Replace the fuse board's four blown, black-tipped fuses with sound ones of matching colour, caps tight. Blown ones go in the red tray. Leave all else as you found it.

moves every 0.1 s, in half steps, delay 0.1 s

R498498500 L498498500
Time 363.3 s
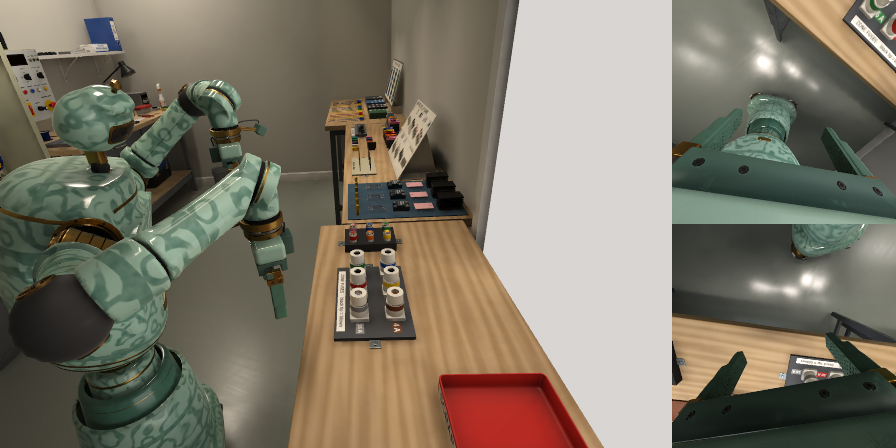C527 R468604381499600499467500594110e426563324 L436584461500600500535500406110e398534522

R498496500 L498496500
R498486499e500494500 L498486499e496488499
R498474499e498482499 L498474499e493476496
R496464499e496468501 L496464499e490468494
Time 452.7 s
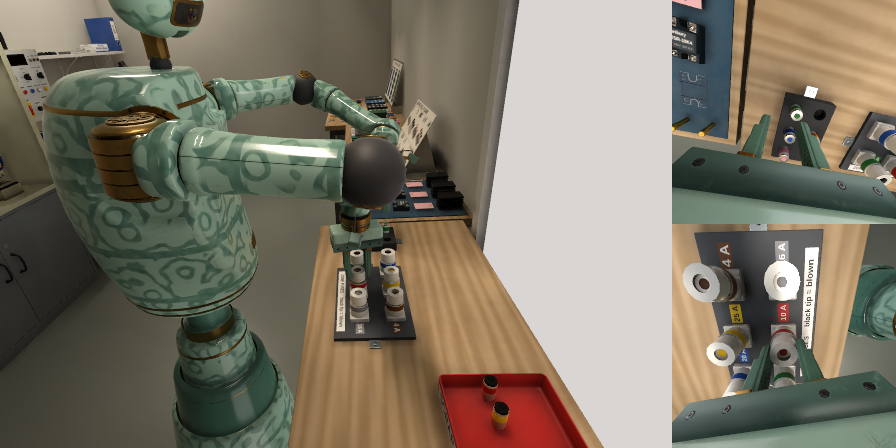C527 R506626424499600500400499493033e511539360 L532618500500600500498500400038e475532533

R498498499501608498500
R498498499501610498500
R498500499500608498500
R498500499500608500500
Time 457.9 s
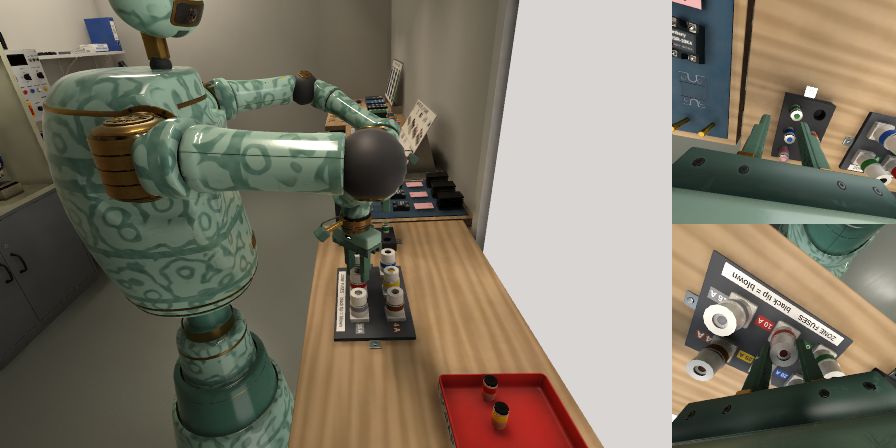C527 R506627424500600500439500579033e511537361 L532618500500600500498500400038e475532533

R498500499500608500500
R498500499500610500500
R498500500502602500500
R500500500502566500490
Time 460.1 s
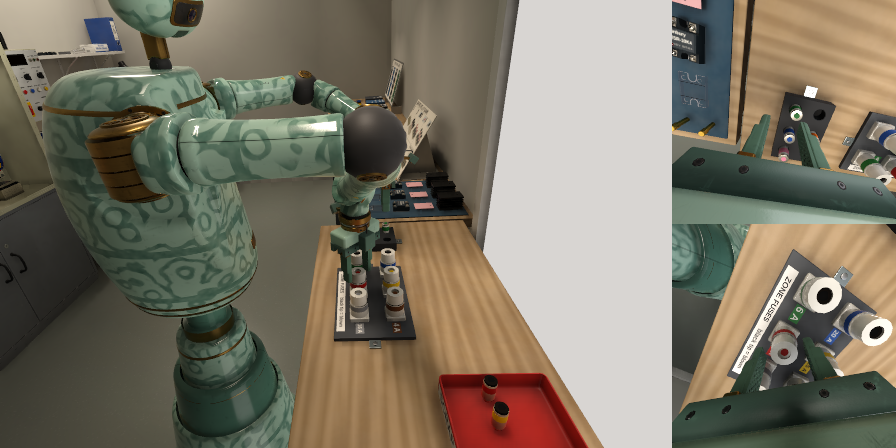C527 R506624424500600500573500568052e512530363 L532618500500600500498500400038e475532533

R499474537500470500500
R499488548500464500500
R501496547500464500500
R500500545500464500500
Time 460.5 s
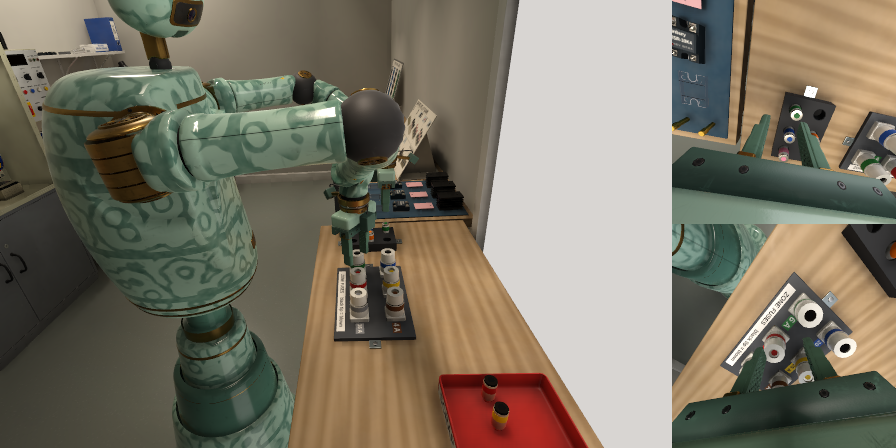C527 R506618432500600500558500581052e512527369 L532618500500600500498500400038e475532533

R498506544500466500500
R499518541500468498500
R500530535500474500500
R501538520500486500500
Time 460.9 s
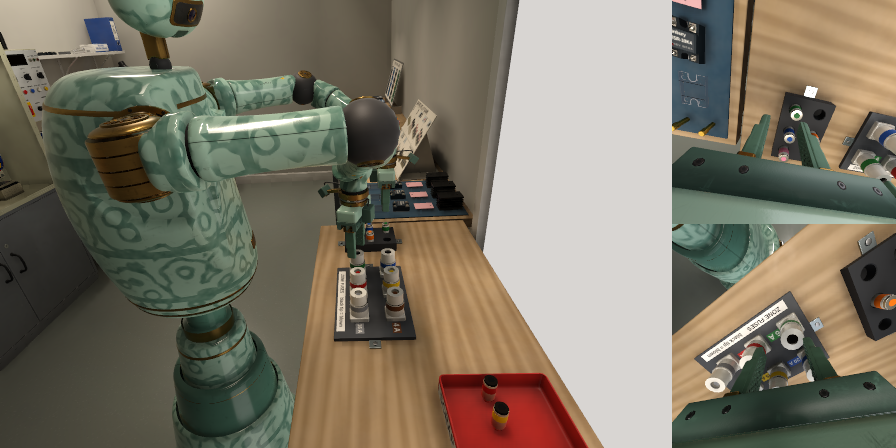C527 R507621442500600500532500595052e511533379 L532618500500600500498500400038e475532533

R501538504
R500524498
hold
hold
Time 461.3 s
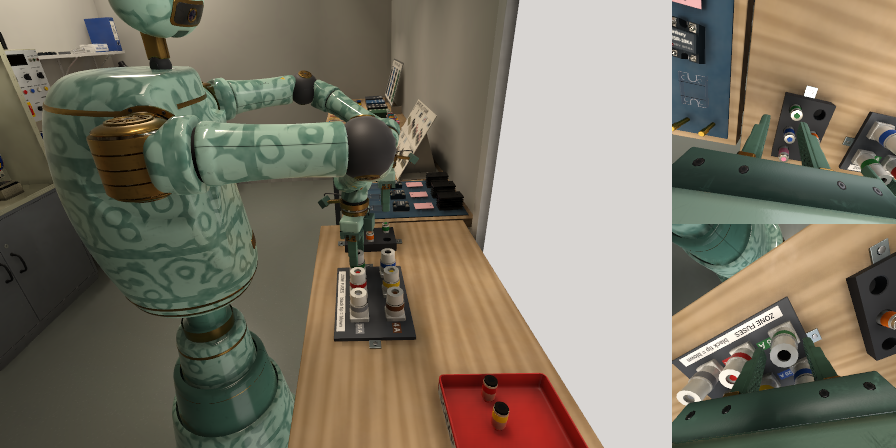C527 R507628444500600500528500596052e511537381 L532618500500600500498500400038e475532533

hold
R500498500500500500460
R500496500500498500460
R500496500500500500460
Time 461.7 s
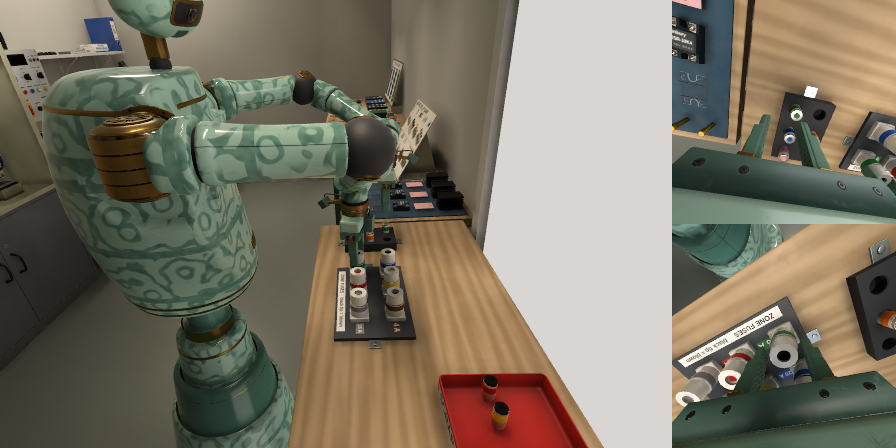C527 R507627444500600500528500596034e511537381 L532618500500600500498500400038e475532533

R500498500500500500490
R500498500500496500490
R500498500500492500490
R500498500500466500500
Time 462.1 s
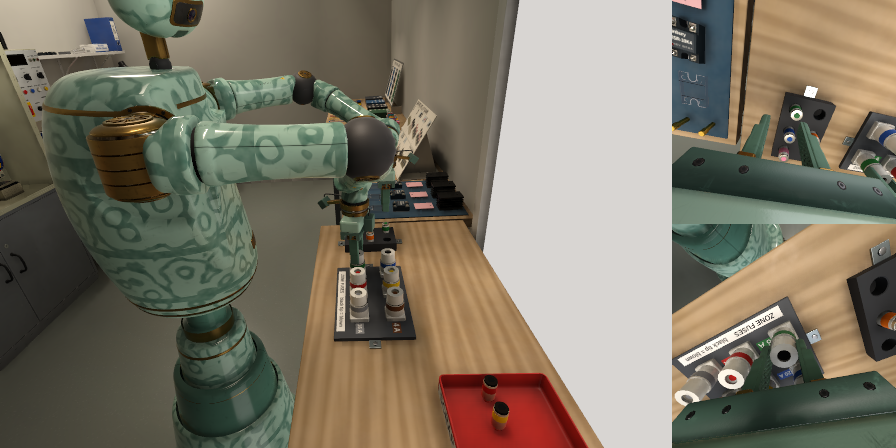C527 R507627444500600500527500596033e511538381 L532618500500600500498500400038e475532533

R500498500500424500500
R500498500500398500500
R500496500500390500500
R500496500500390500500
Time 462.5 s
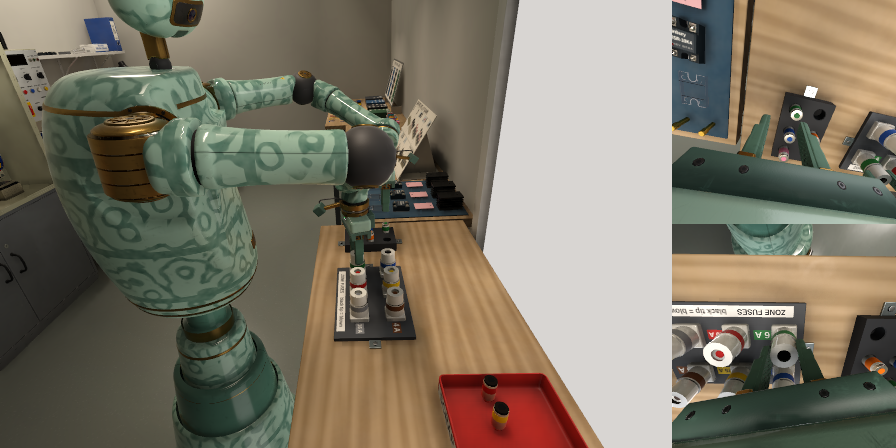C527 R507627444500600500468500595033e511540379 L532618500500600500498500400038e475532533

R500498500500390500500
R500498500500390500500
R500498500500392498500
R498498500500392498500
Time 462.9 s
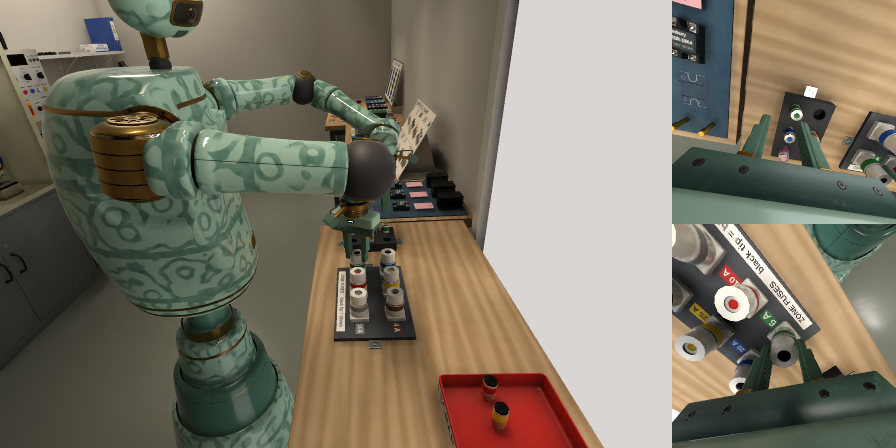C527 R507627444500600500408500540033e511544377 L532618500500600500498500400038e475532533

R498498500500390498500
R498498500500390498500
R498498500500392498500
R498498500500392498500
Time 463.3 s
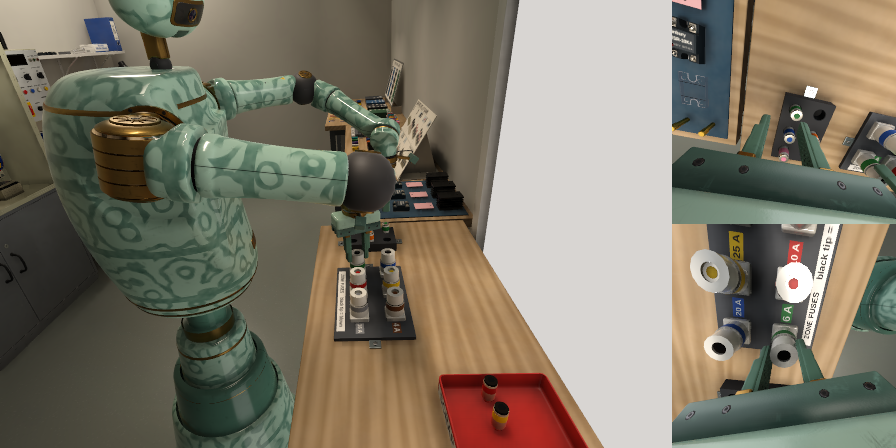C527 R507627444500600500409500458033e510548375 L532618500500600500498500400038e475532533

R498498499500390498500
R498498499500390498500
R498498499500390498500
R498498499500392498500e498506500
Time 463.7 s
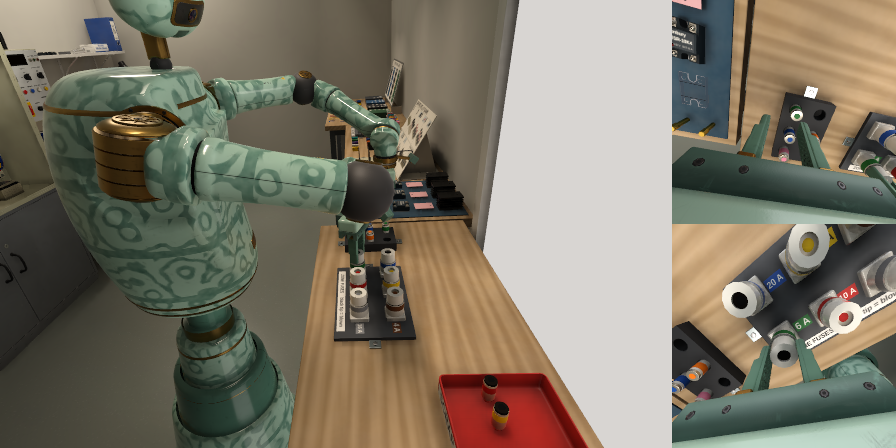C527 R507627444499600500470500405033e509552374 L532618500500600500498500400038e475532533

R498498499500392498500
R498498499500390498500
R498498499500390498500
R498498499500404498500
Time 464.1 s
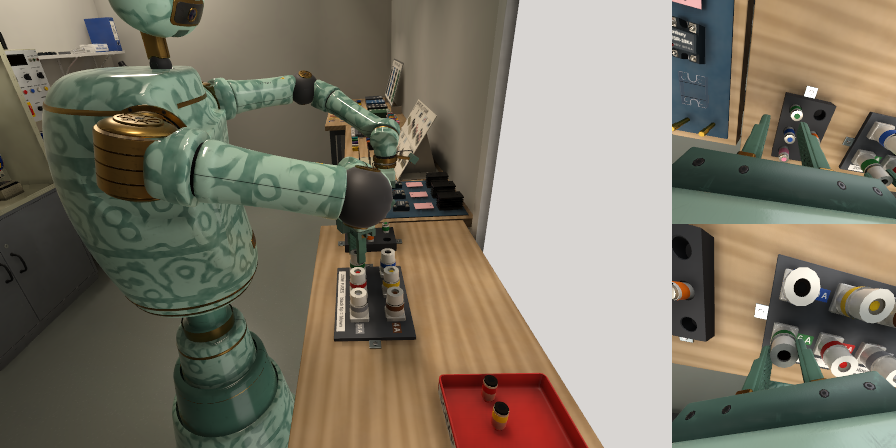C527 R507627444500600500560500420033e509555374 L532618500500600500498500400038e475532533

R498498499500426500500
R497498497500478500510
R497498497500550498500
R498498499500596498500
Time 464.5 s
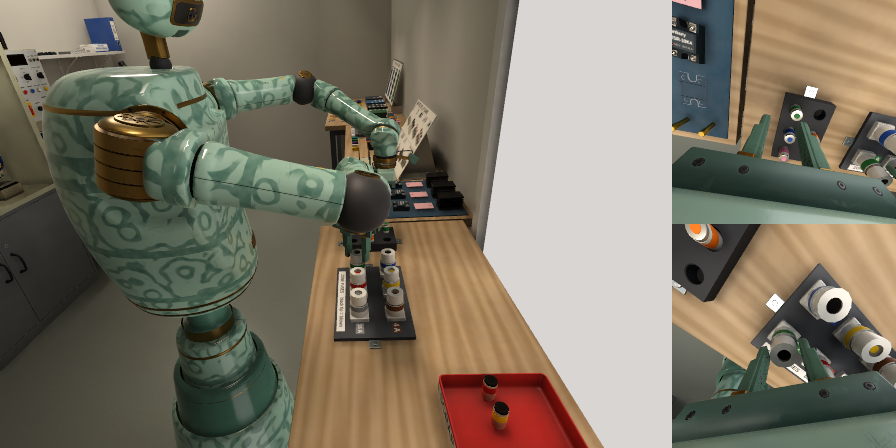C527 R507627444500600500570500429043e508555373 L532618500500600500498500400038e475532533

R500500500500608500500
R500500500502608500500
R500498500500608500500
R500498500500610500500
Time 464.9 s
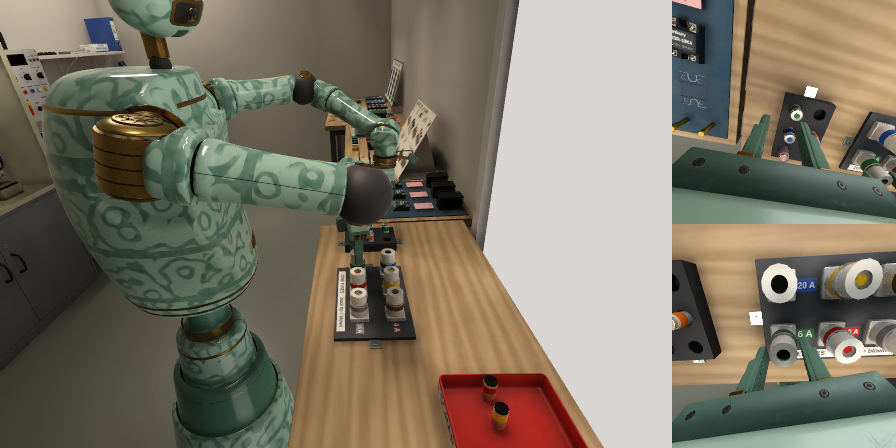C527 R507627444500600500505500400043e509553374 L532618500500600500498500400038e475532533

R498500500500610500500
R498498500502608500500
R500498500502608500500
R498500499500610502500
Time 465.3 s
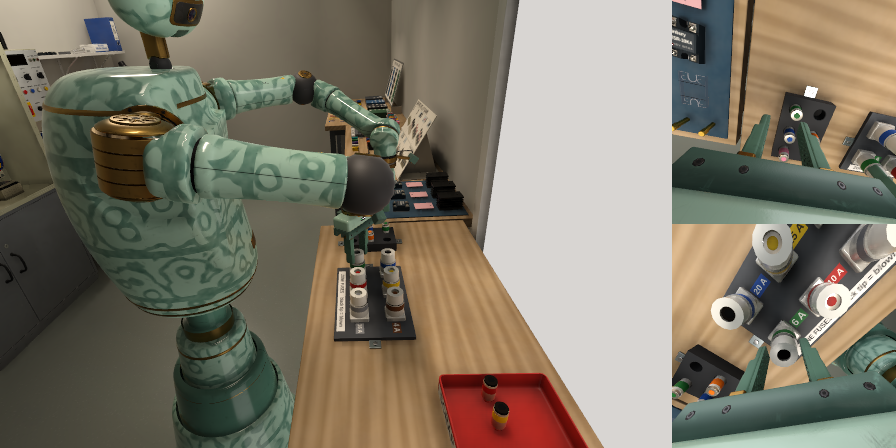C527 R507627444501600500429501430043e510549375 L532618500500600500498500400038e475532533

R498498500500610502500
R500498500500608500500
R500498500500608500500
R500500498500608500500
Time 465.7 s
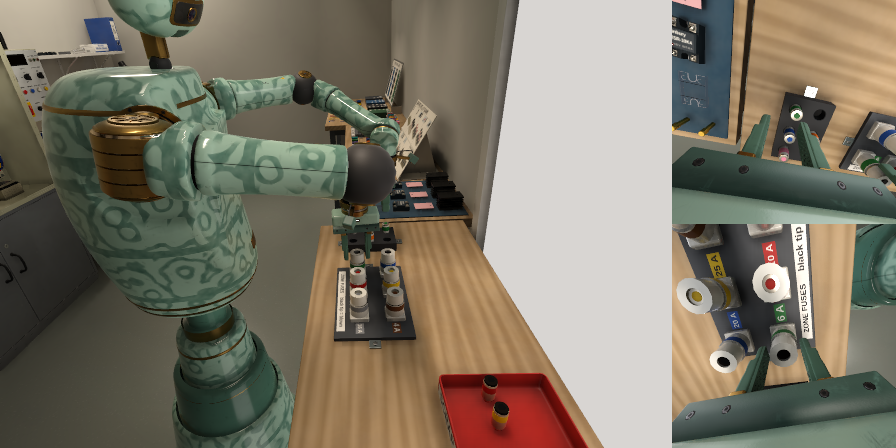C527 R507627444500600500401500516043e510545377 L532618500500600500498500400038e475532533

R498500500500608500500
R498498500500610500500
R498498500502610500500
R500498500502608500500
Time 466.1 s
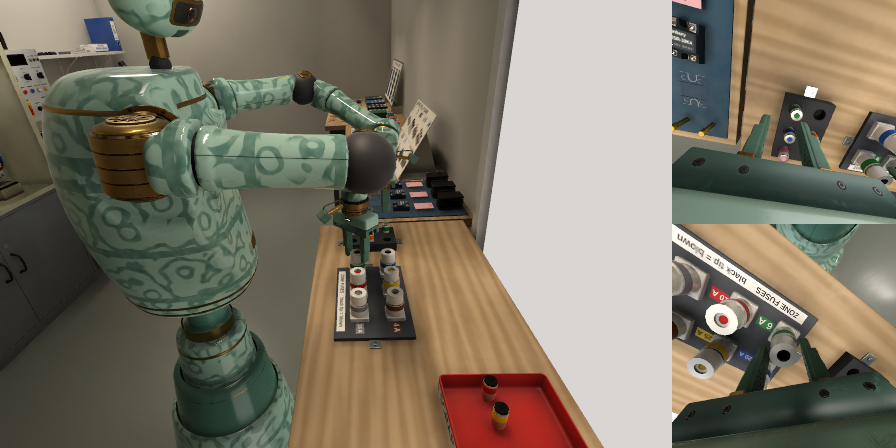C527 R507627444500600500438500578043e511542378 L532618500500600500498500400038e475532533

R500500498500608500500
R500498500500596500500
R498498500500574500500
R498498500500522500460
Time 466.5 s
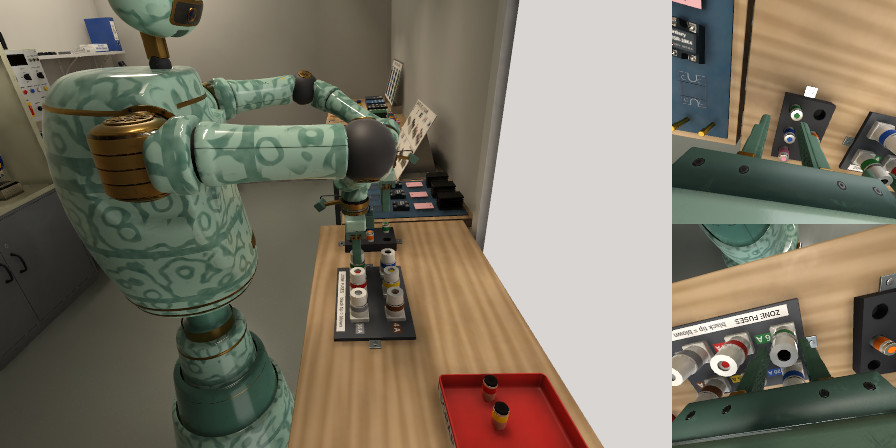C527 R507627444500600500509500600043e511538380 L532618500500600500498500400038e475532533

R500500498500450500460
R500500500500404500467
R500500500500392500500
R500500500500390500500
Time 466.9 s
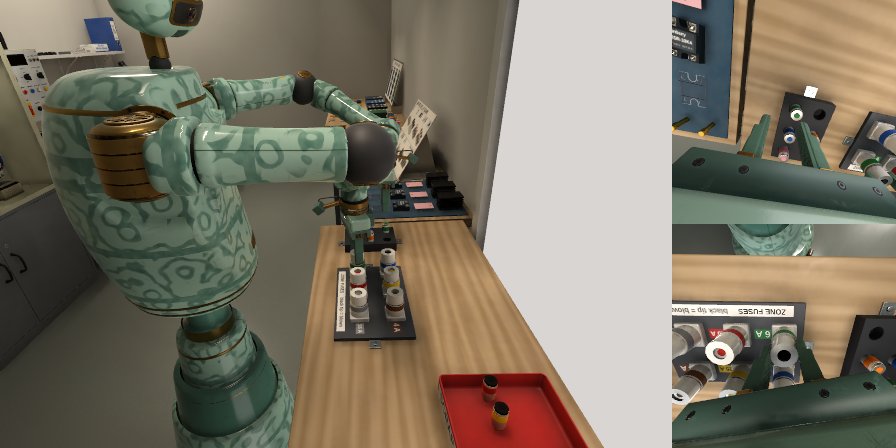C527 R507626444500600500469500595033e511539379 L532618500500600500498500400038e475532533

R500500500500388500500
R500500500500390500500
R500500500498390500500
R498500500498390500500
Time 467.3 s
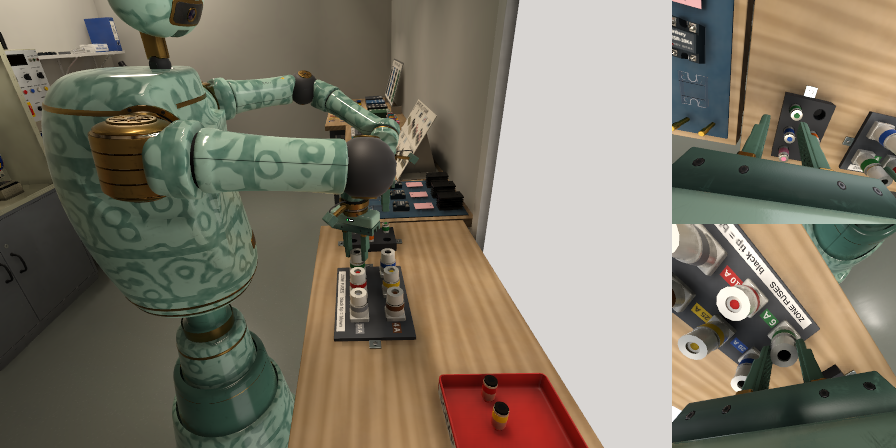C527 R507626444500600500405500530033e511544377 L532618500500600500498500400038e475532533

R498500500500390500500
R498500500500392500500
R498500500498392499500
R498500500500390498500
